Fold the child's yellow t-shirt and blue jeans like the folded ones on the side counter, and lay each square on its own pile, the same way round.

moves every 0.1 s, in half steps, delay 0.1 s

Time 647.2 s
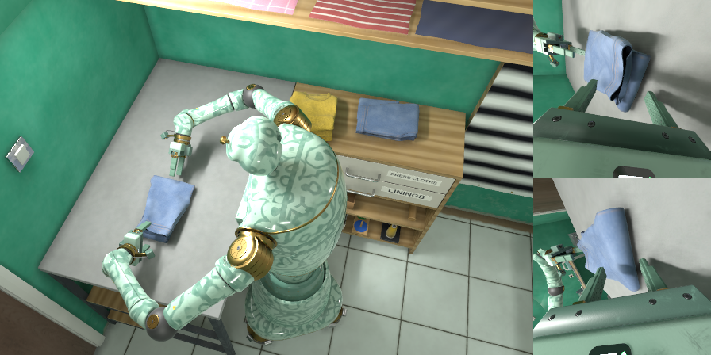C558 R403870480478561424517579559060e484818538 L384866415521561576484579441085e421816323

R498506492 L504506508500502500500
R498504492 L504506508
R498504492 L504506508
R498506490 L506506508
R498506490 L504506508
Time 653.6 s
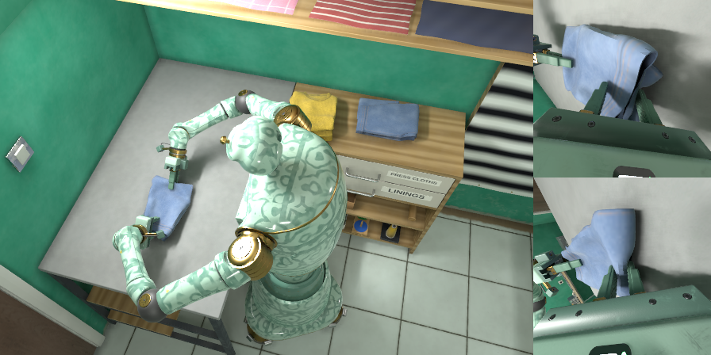C558 R400876470480569430519572567019e477820532 L388874428516580558478560423047e414811336

R500502500504500498500 L500504502488500503500
L500502500492500504500
hold
hold
L502500502500500500503
hold
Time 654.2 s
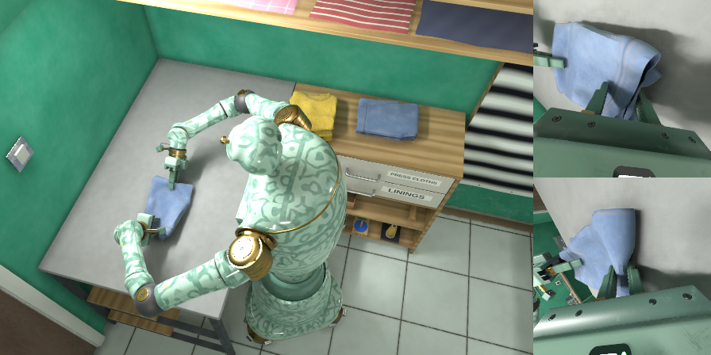C558 R400876470481570432519571568019e476819532 L388875428515584553477555419046e412810337

hold
L500502500500500500497
hold
hold
R500502498500500500497 L502500500498500500500
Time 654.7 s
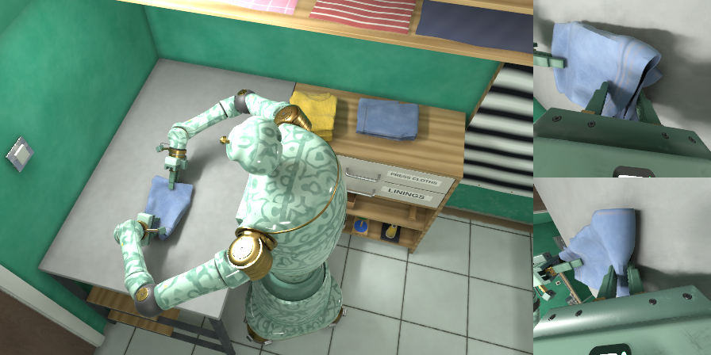C558 R400876470481570432519571568019e476819532 L388875428515584552477554419047e412810338

R500502498500500500496 L502502500494500502500
R502502500 L500504502492502504497
L500504502490500504496
L502504500488500503500
R500502500502502500500 L502504500488500503500
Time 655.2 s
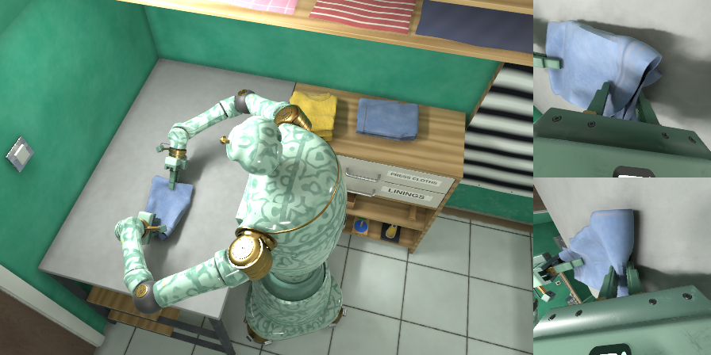C558 R400877470481570432519571568016e476819532 L388875428513588546476548416043e411807340

L502504500490500502497
R502502500 L500504500490500502500
R502502500500500500496 L500504500492500502497
L502504502
L502506502498500500496
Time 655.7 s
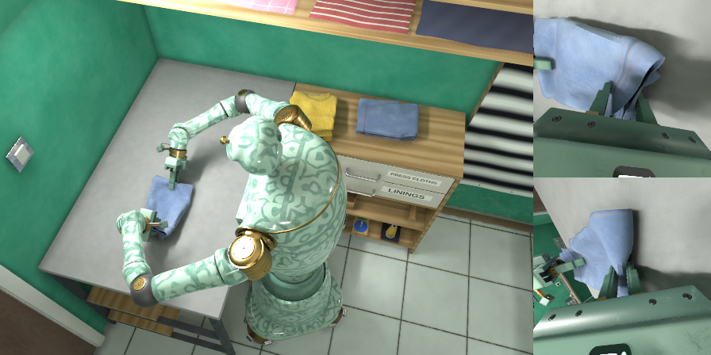C558 R400877470480571432520571568015e476819532 L388876428511592538475540412039e410806343

L502506502
R500504502500500500495 L502506502498500500495
L502506502
R500502500500500500505 L502508500500500500494
L502508500
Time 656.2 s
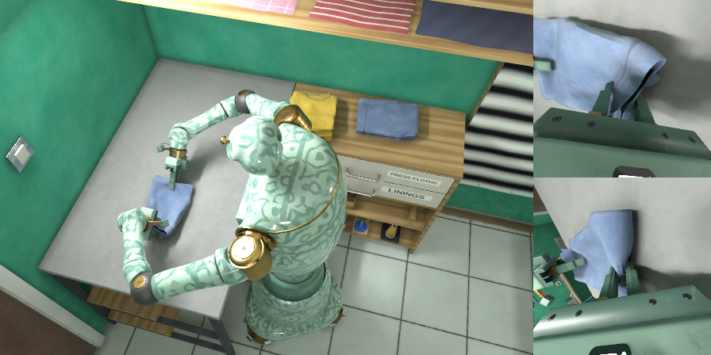C558 R400877470480570432519571568014e476819532 L388876429511592538475540412031e409806344

L500508500
hold
hold
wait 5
R498502502502512500504 L502508500498512500494
R496502504502524500492 L504510500498526500490
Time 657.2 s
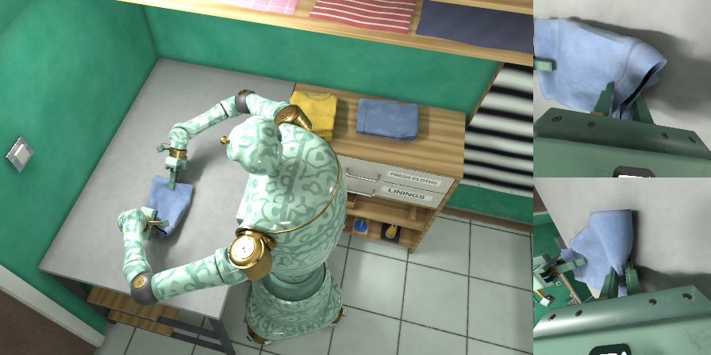C558 R400877470478571433522571567013e477819533 L388876429513592538472540413031e409806345

R496502504500530500504 L506510502500530500500
R496504504500530500505 L506510500500528500490
R496502504500518500500 L504508500498518500500
R498502504500506500492 L504508500498508500490
R498502504502502500496 L504508502498502500500
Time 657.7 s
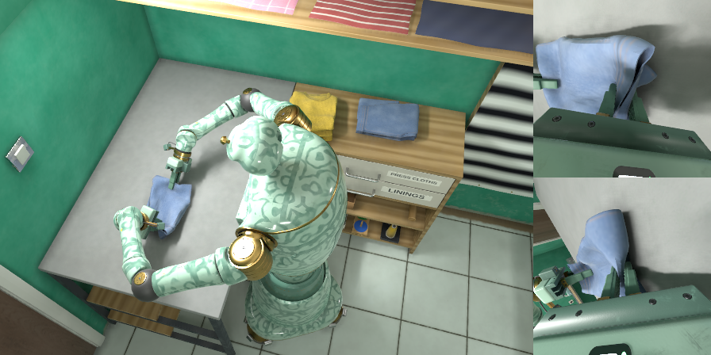C558 R399877471466570437533571562009e481820535 L389876430519592535456540420019e409807348

hold
hold
L504510500500502500492
hold
hold
hold
L502508500
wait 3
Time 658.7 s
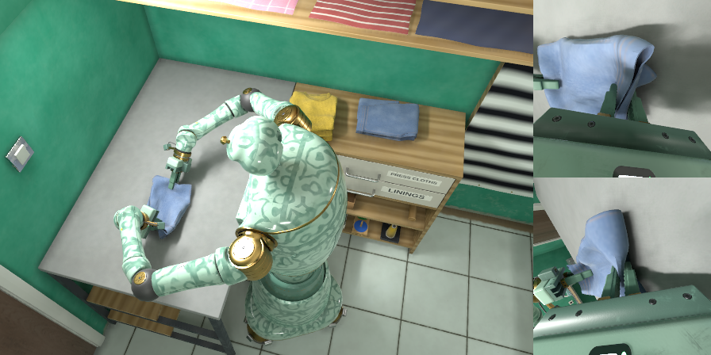C558 R399877471466571438533571562009e481820535 L389876430519592535456540420019e409807348

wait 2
R500496504500496498500 L504502500502492498500
R500490502498490496500 L504496500506484496500
R500486502498486496500 L502492500508482494500
R500482502498484496500 L500488502508480494490
R502482502498486496500 L500486502510480494500
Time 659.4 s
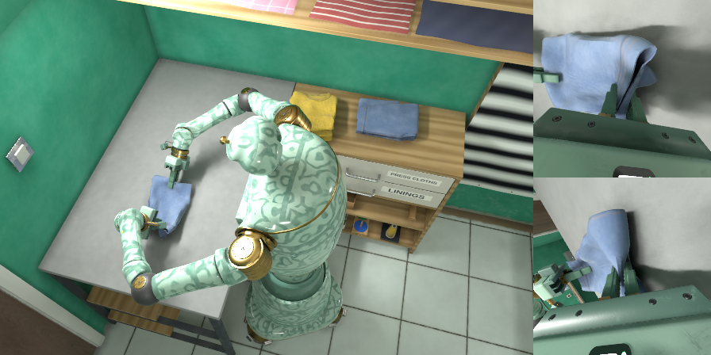C558 R399874471474570434529571564009e478818534 L389874430517589542468545417016e410807344

R502482500496486496500 L500484500510480496492
R502478498498490500500 L500480500512488495492
R502476500498494502500 L500476500516496495492e505498478
R504476500 L500476500516498495500
R502476500500498504500 L500476500516498495500
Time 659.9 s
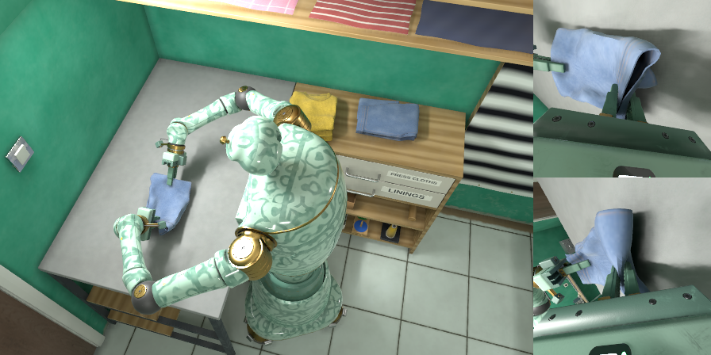C558 R400869471480569430525572564009e477816534 L389869430516583554477556421015e411807338

R502476500500498504500 L500476500516500495500
R502474500498496504500 L500476498516500495500
R502474500 L500476500516500495500
R502476500500498502500 L500476500518500495500
R504476502500498504500 L500474498518498497500
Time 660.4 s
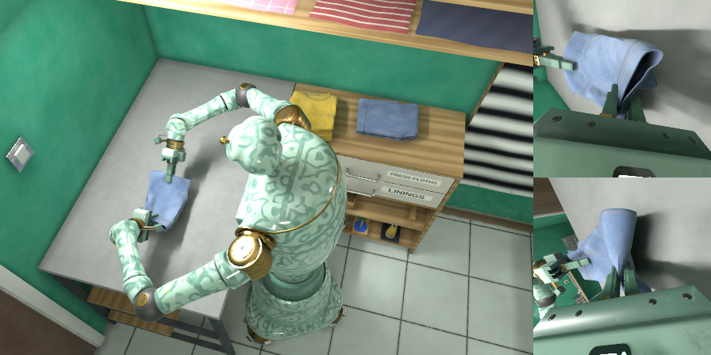C558 R400862470479568430521573564009e477814536 L389863431520573566480569430015e414809333

R504476500500496504500 L500476498516498497500
R502484500 L500484498
hold
hold
hold
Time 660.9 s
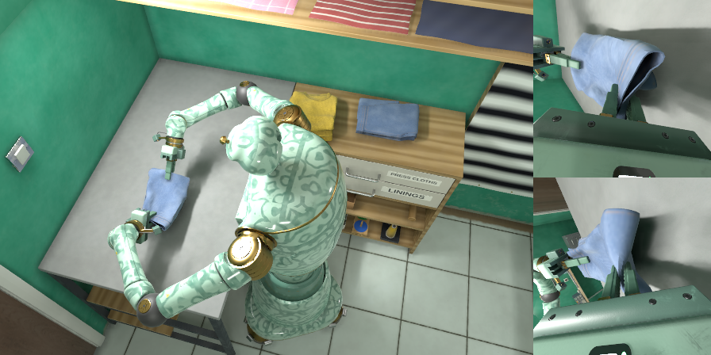C558 R400859470479567429519574564009e477813537 L389859431521568571481574435015e415810331

hold
R502500502500500500500
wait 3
R502484500498500500500 L500482498502500498500
R504468500496500502500 L500466498504500498500
R504462502 L500458498504500498500
R504462502496498502500 L502460498504500498500
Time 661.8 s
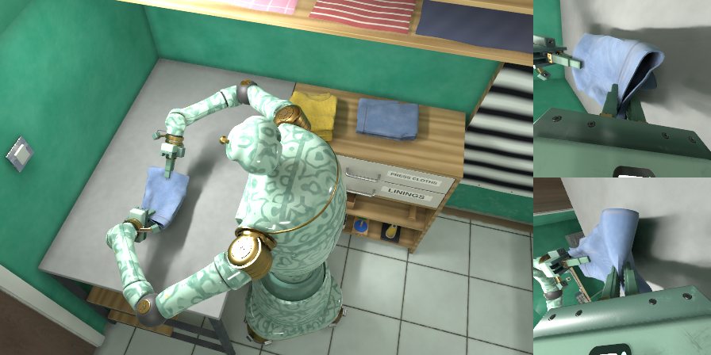C558 R400854470479566428519575563009e478811538 L389854431521566572482575437015e415808330

R502462502 L500460498504500498500
R502462500496500500500 L500460498506500498500
R504460500496500502500 L500458498
R504462502496498502500 L500458498504498500500
R502462502496498502500 L500458498504498500500
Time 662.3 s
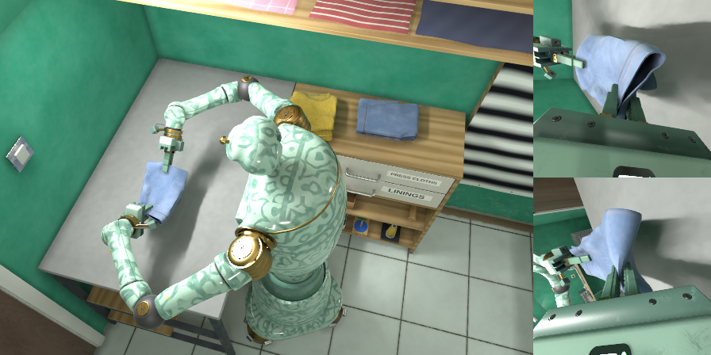C558 R400844470478563425517578560009e479808539 L389844431522563574483578439015e414805328

R502464502 L500462496506500498500
R504476502498500500500 L498476496
hold
R502498502
hold
hold
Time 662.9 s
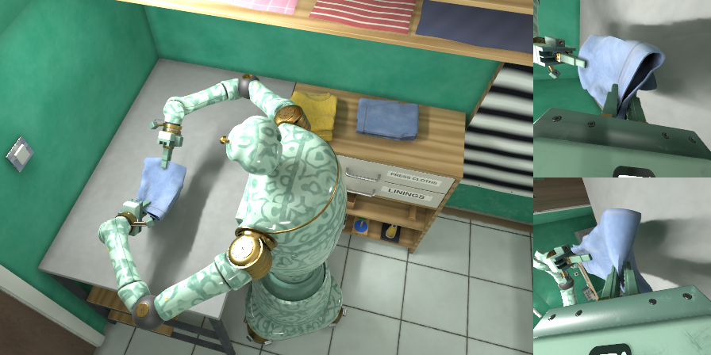C558 R400839470478561424517579559009e479807540 L389839431522561576483579441015e414804327

hold
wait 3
R502488502 L500488498
R502480502 L500478498
R502476502 L498472496498498500500
R500474502 L498474496
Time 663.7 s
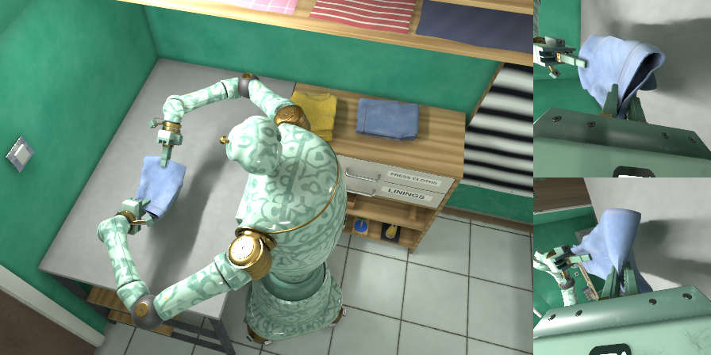C558 R400836470478561424517579559009e479805540 L389835431522562576483579441015e414802327

R500474502 L498474498
R502478502502500500500 L500476498
R502484502 L500484496
L500492496
hold
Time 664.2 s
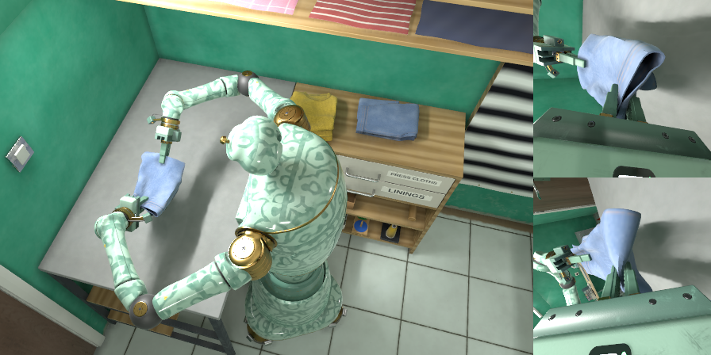C558 R400832470478562424517579559009e478803541 L389831431522562576483579441015e414800327

hold
B500500498
B498498491
L500498498 B494494481
B491491469
L504496502500498502500 B488488457
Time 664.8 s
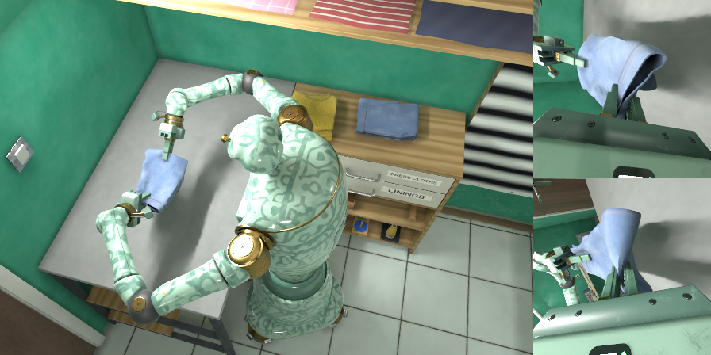C558 R406832478474562426520579558009e488803544 L393831439526562574480579442015e412800334

B485485447
B483483440
B481482433
B480481428
B478480423
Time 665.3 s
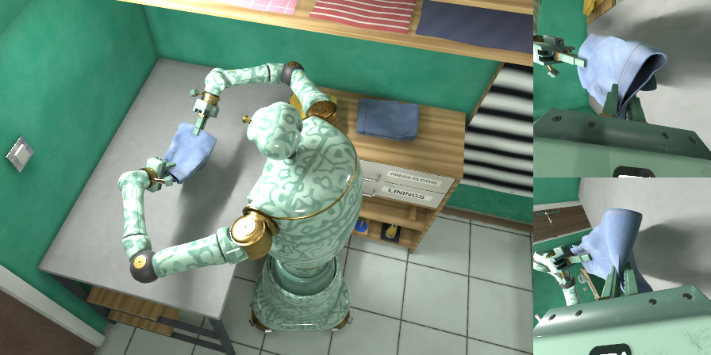C558 R437832508457562434533579552009e532803553 L414831473542562567467579448015e409800367

B478479423
B478479423
B478480425
B479481428
B482482435
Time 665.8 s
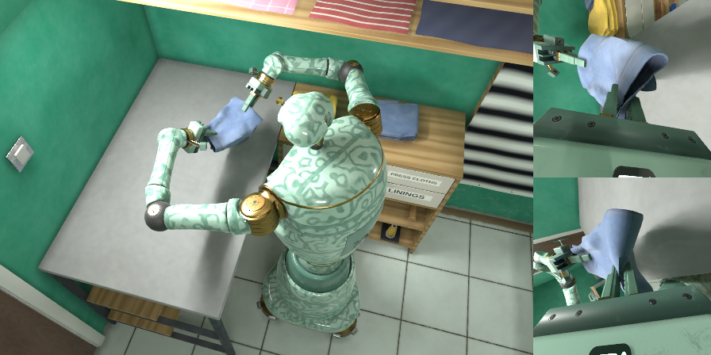C558 R483832534440561449546579540009e587803549 L452831507559562552454579459015e415800406

B484484442
B486487451
L496498496 B489489460
B492492471
B495495483
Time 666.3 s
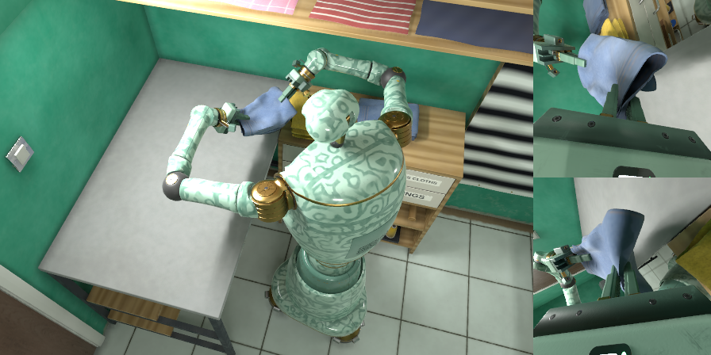C558 R513832542432561460553579532009e618803540 L478831521567562541447579468015e425800428

B499498493
B500498492
B500496483
B500492470
B501489458
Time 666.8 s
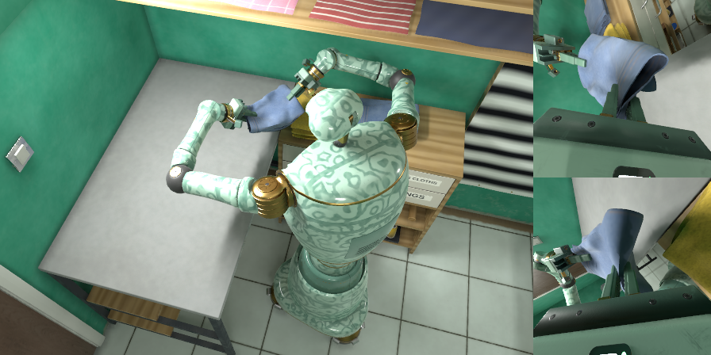C558 R522832545430562464555579529009e627803537 L486831526570561537446579471015e427800437

B501487449
B500485441
B500483434
B500482428
B499481424
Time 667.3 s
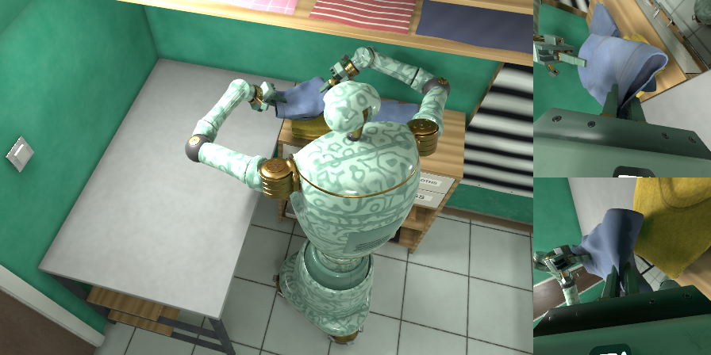C558 R560832555424562481560579515009e660803522 L520831544576561520441579484015e443800471

B499480422
B500480422
B500481424
B500482428
B500483434
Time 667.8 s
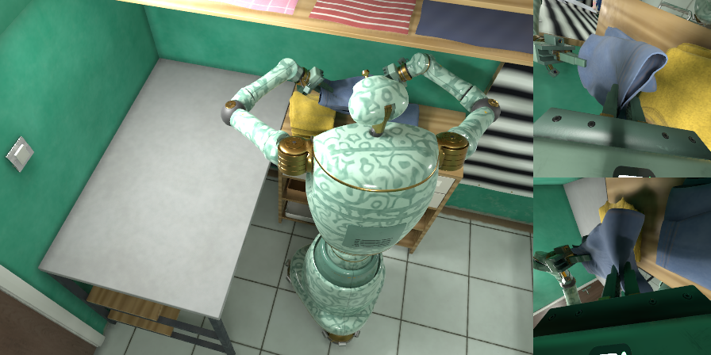C558 R608832553421561504561579497009e695803493 L567831555579561497439579502014e472800506

B500485440
B500487449
B500489458
B500492468
B500495480
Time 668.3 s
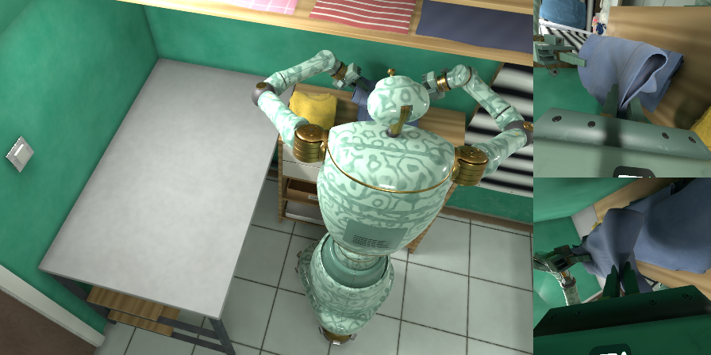C558 R638832545423561518560579486009e712803471 L598831554577562483440579513014e495800524

B500498492
hold
hold
hold
hold
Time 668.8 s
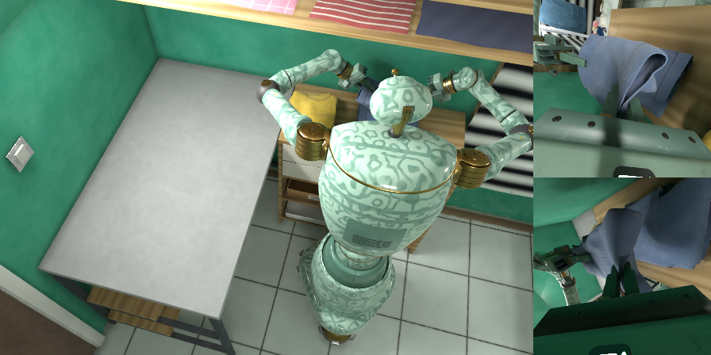C558 R640832544424562519560579486009e713803469 L600831554577561482440579514014e497800525

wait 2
R500498498500500500500 L500498498500500500500
L500498498
hold
R500500498
hold
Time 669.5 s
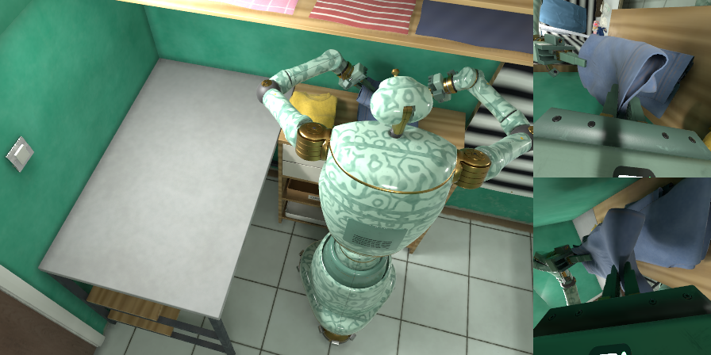C558 R640832544423561519560579486009e713803469 L600831554577561482440579513014e497800525

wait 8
R508506500 L504506500
R514514503500498500500 L510514500502498502500
R516518505500496500500 L514516501
R516516503 L514516501502498502500
R516516503498498500500 L512516501502498502500
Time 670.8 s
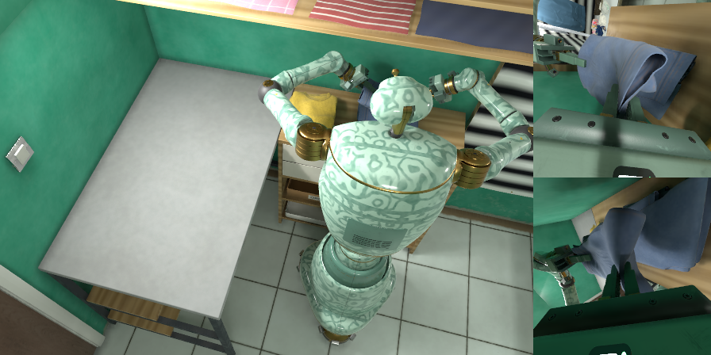C558 R642835545423561518560579487009e713804469 L603834554577562483439578513014e499801526

R518516503498498500500 L512516501504498504500
R516516505500496500500 L512516503
R516516503 L512516503
R510518500500500498500 L506518500502500504500
R506520500 L502520498
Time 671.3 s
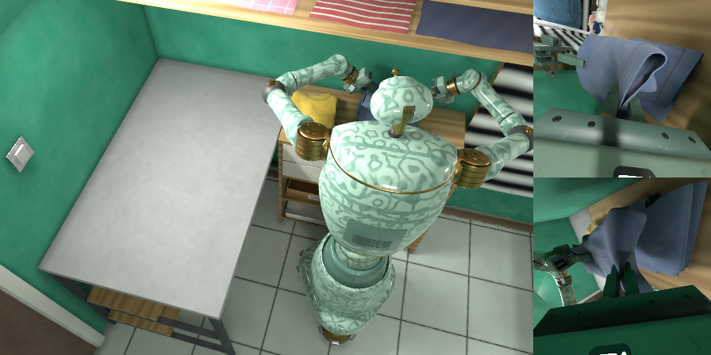C558 R646839546423561516560579488009e712806469 L606839555575564484438577513014e503803527

R502520500498500498500 L498520498502500504500
R502520498 L498520500502500504500
R500520498500500496500 L498520500502500504500
R502520498 L498520500502500504500
R502520498 L498520500502500504500
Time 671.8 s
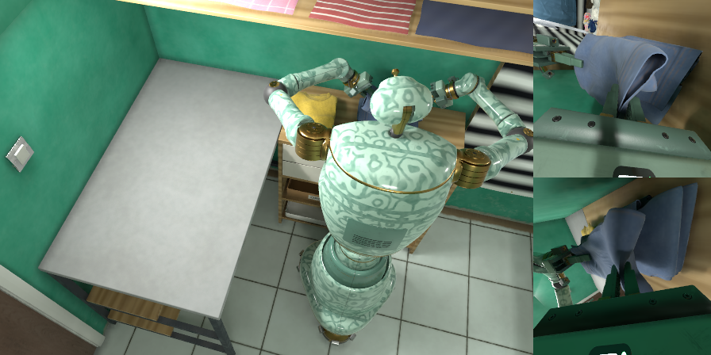C558 R646845546424563515562578488009e711808469 L606845555573566485435575513014e504805527

R500522498498500498500 L498520498502500504500
R500522498 L498522498502500506500
R502518498500500498500 L498520500
R502510498
L498502500502500502500
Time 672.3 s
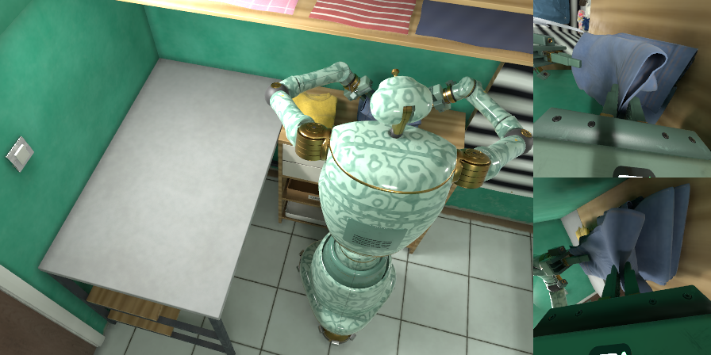C558 R647851546424564515563577488009e711810470 L606851555571569485433573513014e505806527

hold
hold
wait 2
R502502500 L498502498
R502508500 L498506498
R502510498 L498508500502500502500
